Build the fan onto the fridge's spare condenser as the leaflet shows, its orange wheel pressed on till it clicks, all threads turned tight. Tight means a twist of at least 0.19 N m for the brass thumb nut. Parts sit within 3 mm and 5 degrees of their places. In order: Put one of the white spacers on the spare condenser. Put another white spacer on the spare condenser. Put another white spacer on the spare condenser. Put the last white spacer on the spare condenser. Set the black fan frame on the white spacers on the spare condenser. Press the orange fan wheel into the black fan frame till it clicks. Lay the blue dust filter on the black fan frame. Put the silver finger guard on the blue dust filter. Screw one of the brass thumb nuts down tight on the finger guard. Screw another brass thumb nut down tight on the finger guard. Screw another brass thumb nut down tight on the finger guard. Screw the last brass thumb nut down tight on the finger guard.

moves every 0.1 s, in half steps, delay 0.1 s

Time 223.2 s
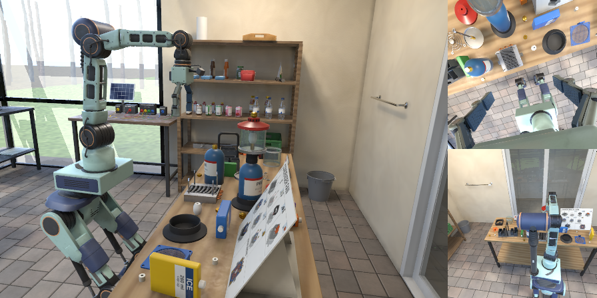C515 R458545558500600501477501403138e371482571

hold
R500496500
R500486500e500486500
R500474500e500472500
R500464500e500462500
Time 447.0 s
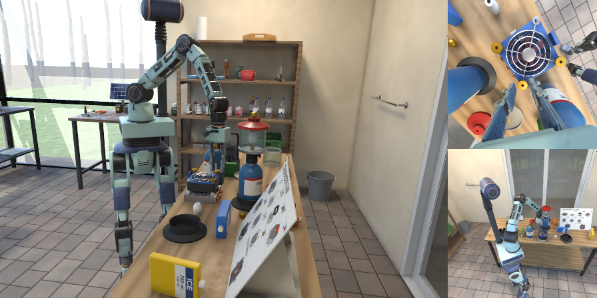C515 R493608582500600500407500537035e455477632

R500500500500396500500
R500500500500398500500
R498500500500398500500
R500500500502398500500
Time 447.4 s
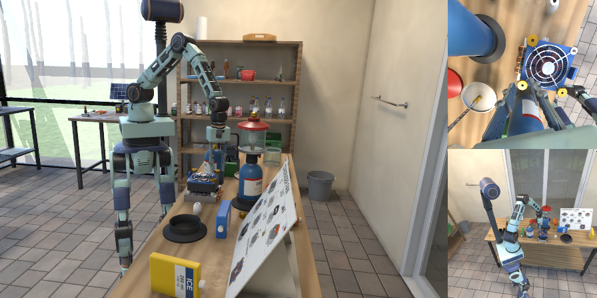C515 R493608582500600500408500460035e451475626

R500500500502398500500
R500500500500396500500
R500500500500398500500
R500500500500398500500
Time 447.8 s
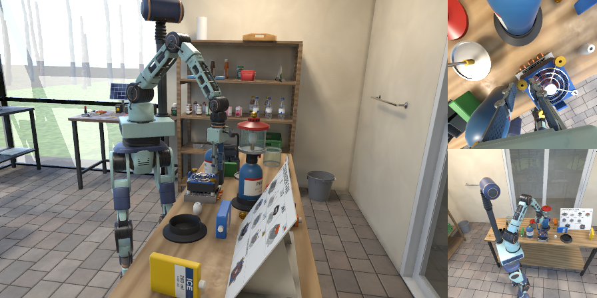C515 R493608582500600500463500407035e445474619

R500502498500400500500
R500502500500396502500e484504476
R500500500500396502500
R500500500500398500500
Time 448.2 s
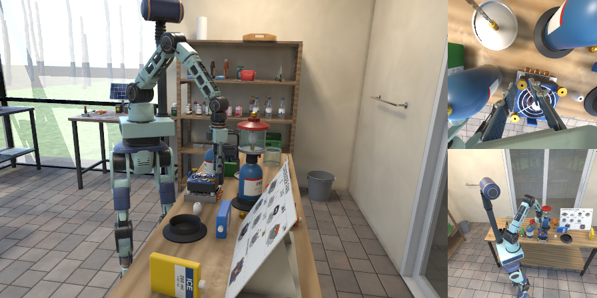C515 R493608582499600500538500408035e441475613

R498500500500398500500
R500500500502400500500
R500500500502398500500
R500500500500398500500
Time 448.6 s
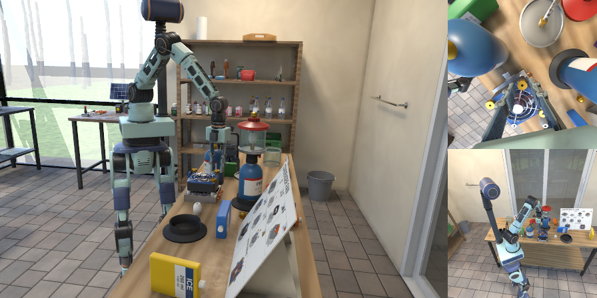C515 R493608582500600500592500461035e436476606

R500500500500398500500
R500500500500400500500
R500502500500398500500
R500502500500398500500e484512476
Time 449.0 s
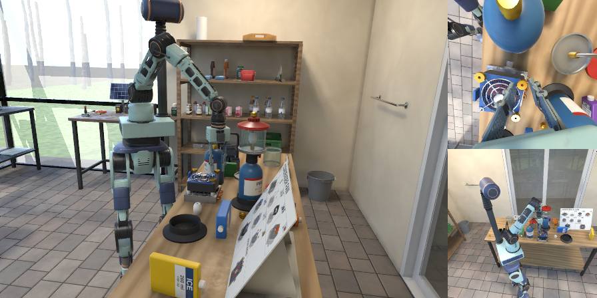C515 R493608582500600500593500536035e431478600

R500500500500410502478
R500500500500484500500
R500500500500562500500
R500500502500596500500
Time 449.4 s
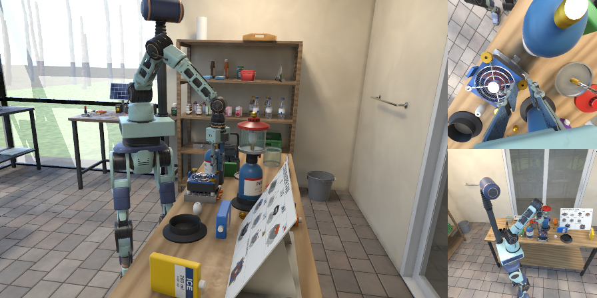C515 R493608582500600500576500565026e429480596

R500500500500604500500
R500498500500604500500
R500498500498602500500
R500498500498602500500
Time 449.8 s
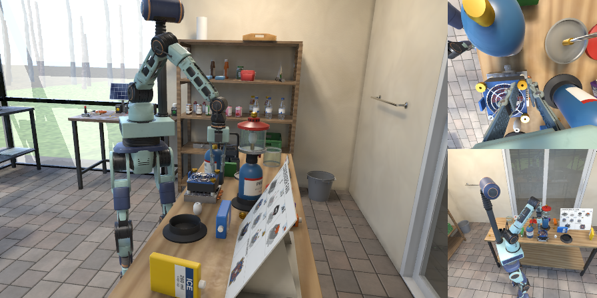C515 R493608582500600500600500493024e433477602

R500498500500604500500
R500498500500600498500
R500498500498602500500
R500498500498604500500
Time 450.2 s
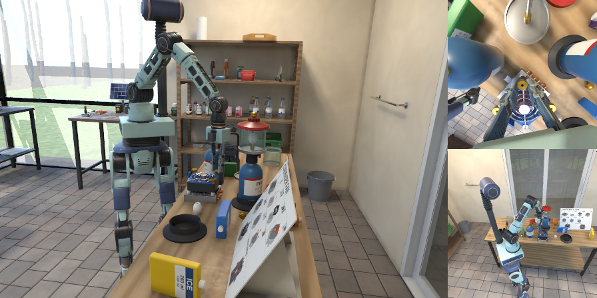C515 R493608582500600501567500426024e438475608

R502498500498604500500
R502498500498602500500
R502498500498602500500
R502498500498602500500e524498536
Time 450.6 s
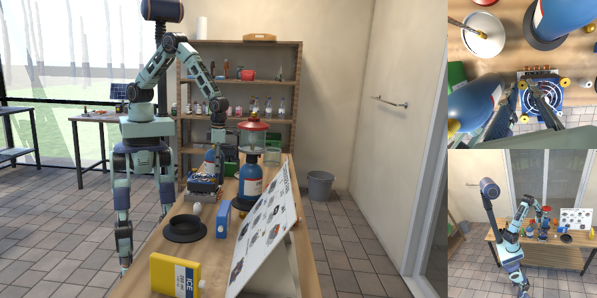C515 R493608582499600501495501400024e443475614

R502498500498604500500
R502498500498602500500
R500498500498602500500
R500498500498600500500
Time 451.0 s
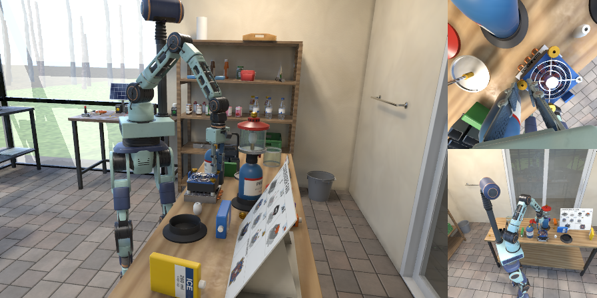C515 R493608582500600501426501433024e447475621

R500498498498602500500
R500498498498604500500
R500498498498604500500
R500498500498604502500
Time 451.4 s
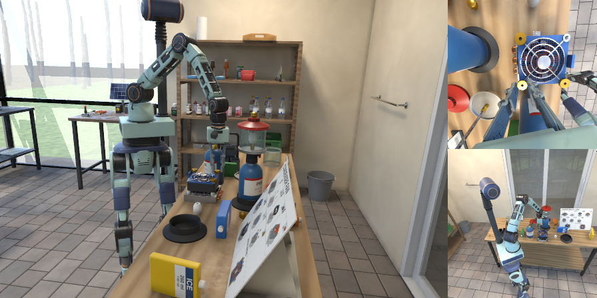C515 R493608582500600501400500504024e452475627

R500498500498602502500e526512538
R500498498500604500500
R500498498500596500500
R500498500500558500500
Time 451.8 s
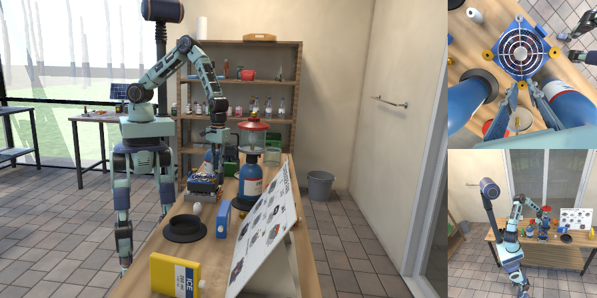C515 R493608582501600501431500572024e457478633

R500498500498522502500
hold
R498498500500500500500
hold
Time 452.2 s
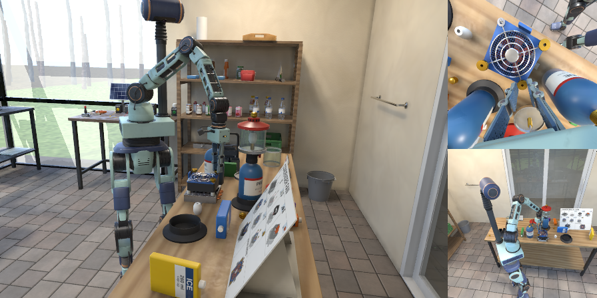C515 R494608582500600500445500584024e459479636

hold
hold
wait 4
R498498500500456500511
R496498500500412500500
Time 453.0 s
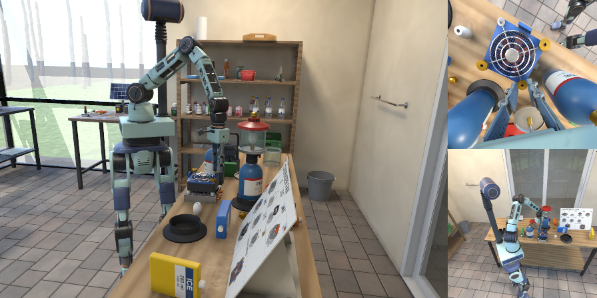C515 R494608582500600500445500584024e458479636

R498498500500398500500
R502500500500398500500
R502500500500398500500e484494476
R500500500500398500500
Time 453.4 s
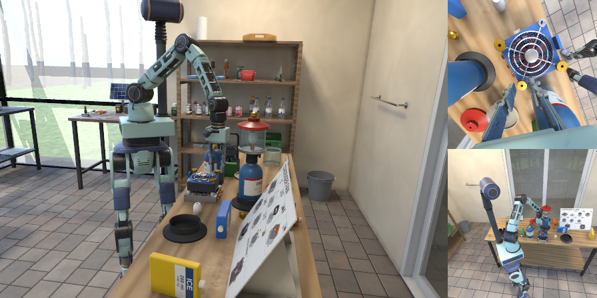C515 R493608582500600500404500527036e454476630

R500500502500398502500
R500500500500400502500
R500500498502398500500
R500500498502398500500
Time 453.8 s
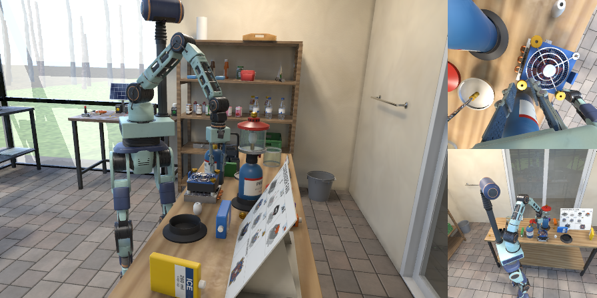C515 R493608582500600500412499452036e450475624

R500500500500398500500
R500500502500398500500
R500500500500396500500
R500500498500398500500
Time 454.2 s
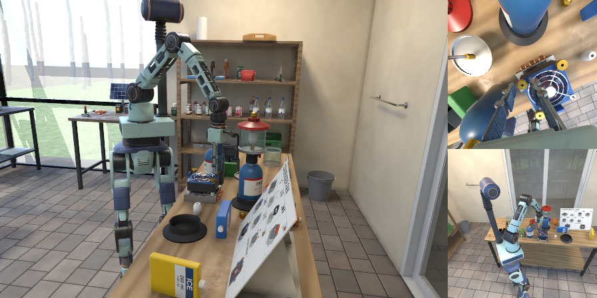C515 R493608582500600500472500404036e445474618

R500500500500398500500
R500500502500396502500
R500500500500398502500
R500500500502396500500
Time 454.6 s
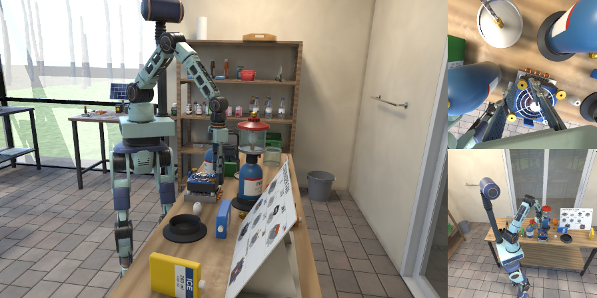C515 R493608582500600499547500412036e440475611

R498500500502398500500
R498500500500400500500e482506476
R500502500500398500500
R502502500500398500500
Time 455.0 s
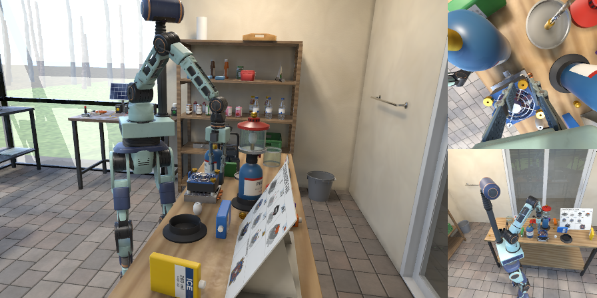C515 R493608582500600500596500471036e435476605

R500500498500400500500
R500500500500400500500
R500500502500396500500
R500500500500412502477
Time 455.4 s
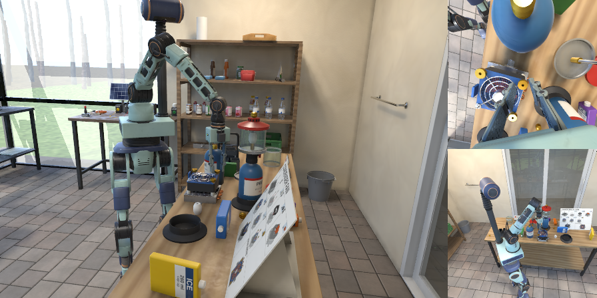C515 R493608582500600500589500546036e430479598

R500500500500482500500
R500500500500562500500
R500500502500598500500
R498500498500604500500
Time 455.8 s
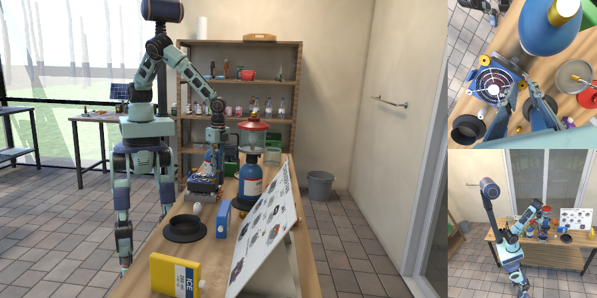C515 R493608582500600500581500559025e429480597

R498500500500604500500
R498500500500604500500
R498500500500604500500
R498500500498602500500e526488536
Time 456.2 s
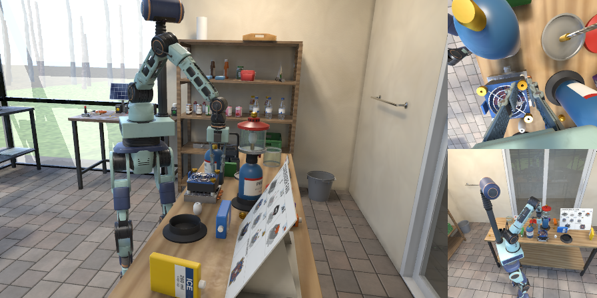C515 R493608582500600500599500484024e434477603

R498500500498602500500
R498500500498604500500
R498500500498602500500
R498500500498602500500
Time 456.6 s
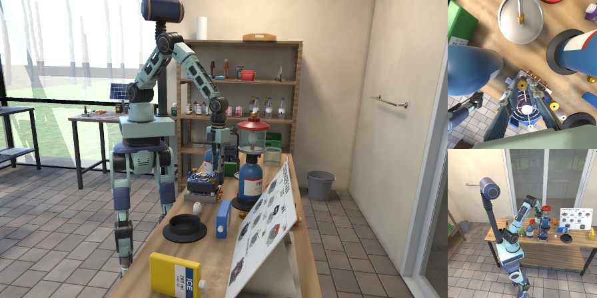C515 R493608582500600500559500419024e439475610

R498500500498602500500
R498498500498604500500
R498498500498604500500
R498498500498602500500
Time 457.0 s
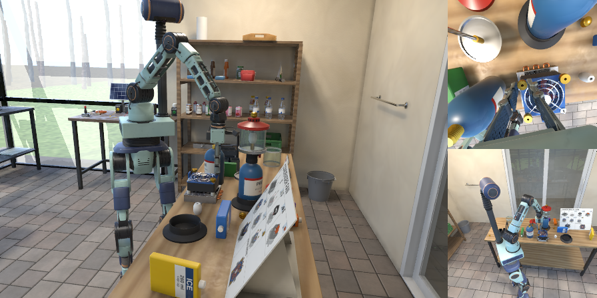C515 R493608582500600501485501401024e443474616

R498498500500602502500e528502536
R498498500500602502500
R498498500498602500500
R498498500498602500500
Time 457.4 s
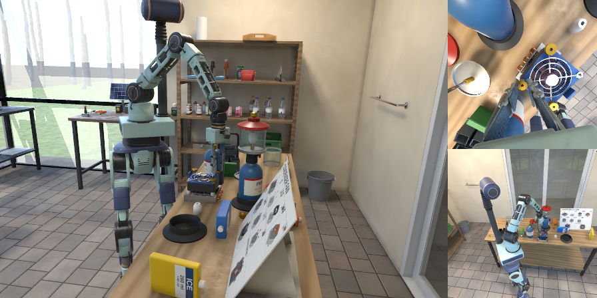C515 R493608582500600501420501440024e449475622

R498498500500604500500
R498498500500602500500
R498498500500602502500
R498498500500602502500
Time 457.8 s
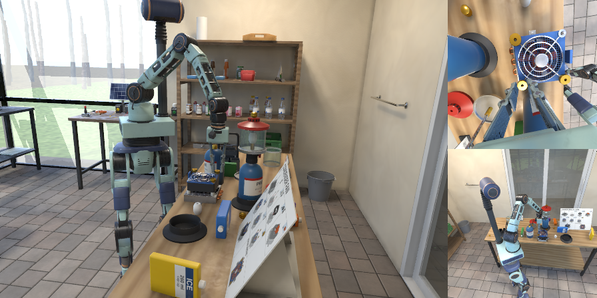C515 R493608582501600501401500513024e453476629

R498498500500602500500
R498498500500596502500
R498498500498558502500
hold
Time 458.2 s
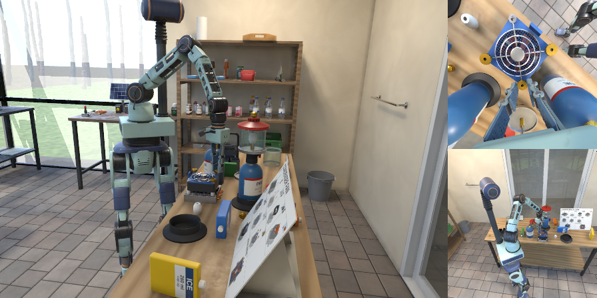C515 R493608582501600501438500578024e458478635

R498498500500502500500
hold
R498498500500492500511
R498498500500456500500
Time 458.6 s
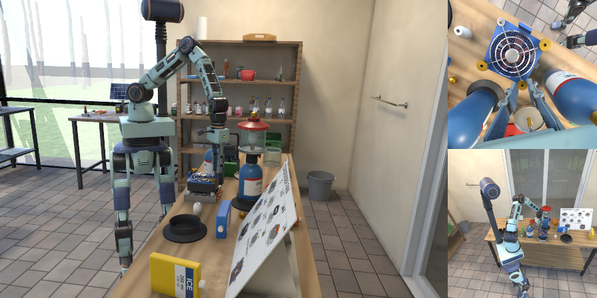C515 R493608582501600500445500584024e458479636

R498498500500418500500
R500500500500400500500
R502502500500398502500e484494478
R502500500500396500500
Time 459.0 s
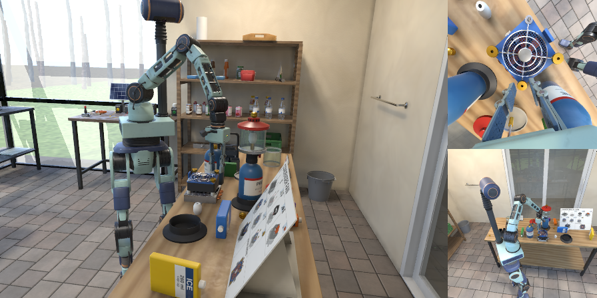C515 R493608582500600500411500546036e455477631

R500500500500396500500
R498500500500398500500
R500500502500398502500
R502500500500398500500
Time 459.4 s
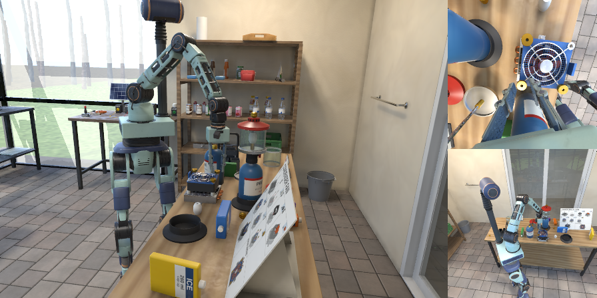C515 R493608582500600500405500469036e450475625

R502500500502398500500
R498500498502396500500
R500500500500398500500
R500500500500398500500
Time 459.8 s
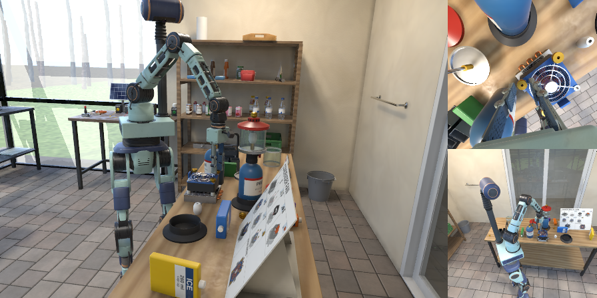C515 R493608582500600500454500411036e446474618

R500500500500400502500
R500500500500398502500e484502478
R500500500500398500500
R500500500502398500500
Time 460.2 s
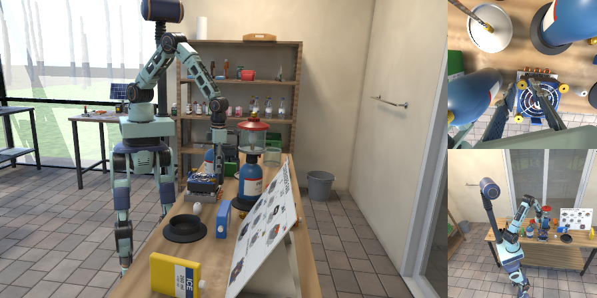C515 R493608582499600500529500404036e441475613

R500500500502400500500
R500500500500398500500
R498502500500398500500
R500502500500398500500
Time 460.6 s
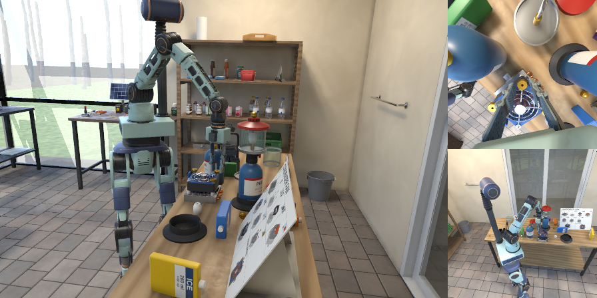C515 R493608582500600500588500453036e436476606

R500500500500400500500
R500500500500400500500
R500500500500398500500
R500500500500396500500
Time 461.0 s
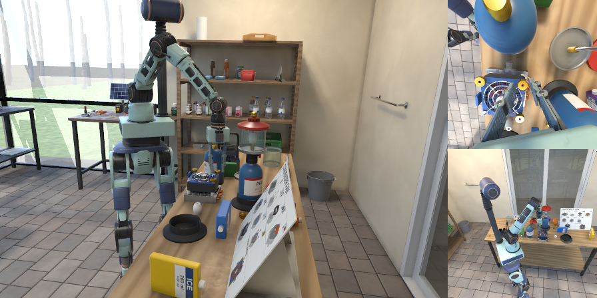C515 R493608582500600500596500527036e431478600

R500500500500412502478
R500500500500484500500
R500500500500562500500e516488522
R498500498500598500500
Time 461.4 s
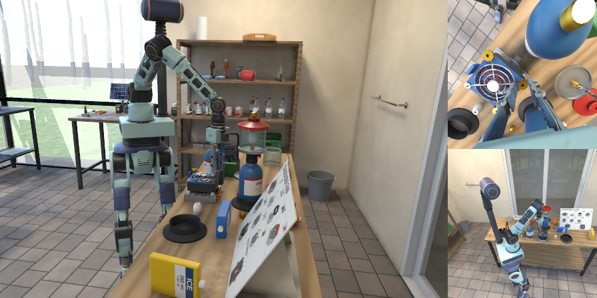C515 R493608582500600500570500571025e428481595

R498500498500602500500
R498500500500604500500
R498500500500604500500
R498500500500604500500
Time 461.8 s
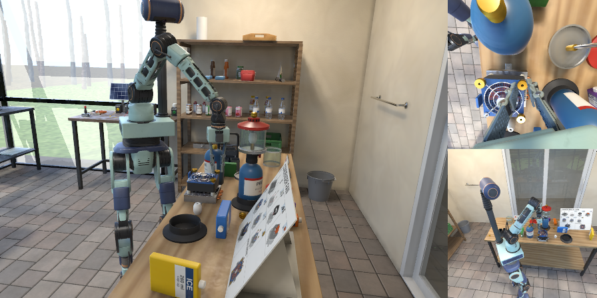C515 R493608582500600500600500504024e433478602

R498500500498602500500
R498500500498602500500
R498500500500604500500
R498500500500604500500
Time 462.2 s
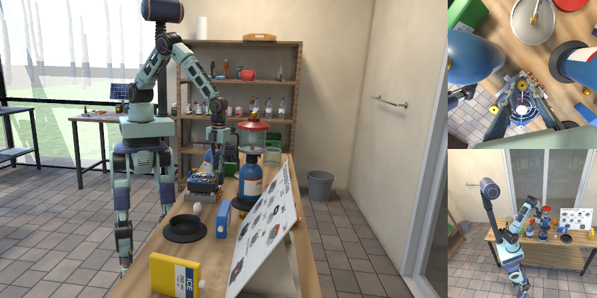C515 R493608582500600500574500432024e437476608

R498500500498602500500e528494536
R498500500498604500500
R498500500498604500500
R498500500498602500500
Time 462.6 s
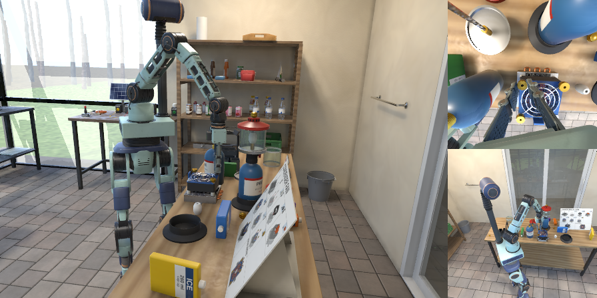C515 R493608582500600500505500400024e442474614

R498500500500600500500
R498500500500602500500
R498500500500604502500
R498500500500602502500
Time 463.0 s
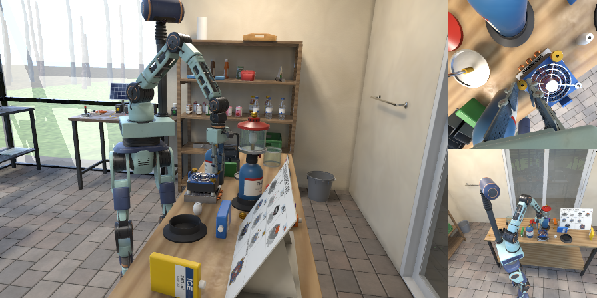C515 R493608582500600500433501426024e447475620

R498500500500604500500
R498500500498602500500
R498500500498604500500
R498500500500602500500e526510536
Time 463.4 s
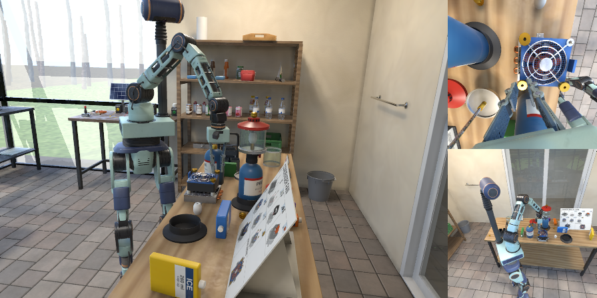C515 R493609582500600501400500495024e452476627

R498500500500602500500
R498500500500600502500
R498498500500594502500
R498498500498560502500
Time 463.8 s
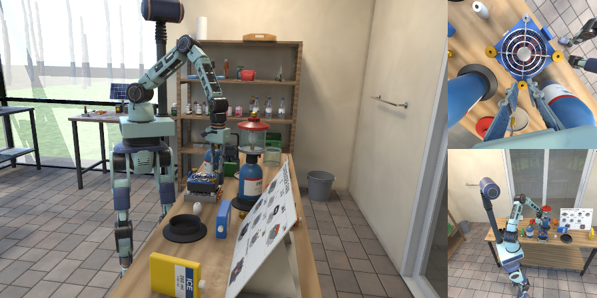C515 R493609582501600501425500566024e457478634

R498498500498520502500
hold
R498498500500500500500
hold
R498498500500492500511
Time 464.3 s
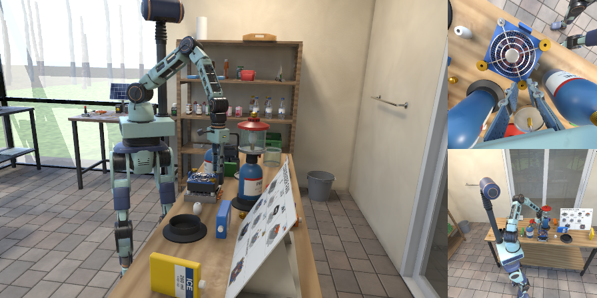C515 R493609582500600500445500584024e459479636

R498498500500454500500
R500500500500412500500
R502502500500392500500
R500500500500388500500
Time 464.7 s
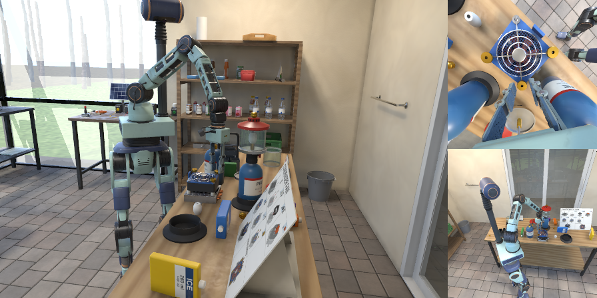C515 R493609582500600500421500561035e456478633

R500500500500390500500
R500500500502392502500
R502500500502392502500
R500500500500392500500
